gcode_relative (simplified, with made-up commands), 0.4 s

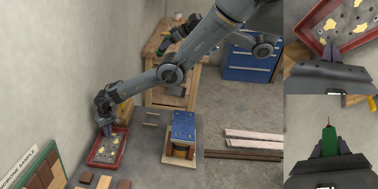R 532 -14 1190, 68 32 -66, -43 90 0, 46. L 492 425 851, 1 0 -100, 13 99 0, 7. Base. Camera -162 805 1564, 61 -57 -55, -69 -73 0

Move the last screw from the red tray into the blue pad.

T1 G91 G1 X0.0 Y0.0 Z0.0 A0.0 B0.0 C0.0 S36.3
T2 G91 G1 X-1.3 Y-0.2 Z19.0 A0.0 B0.0 C0.0 S0.0
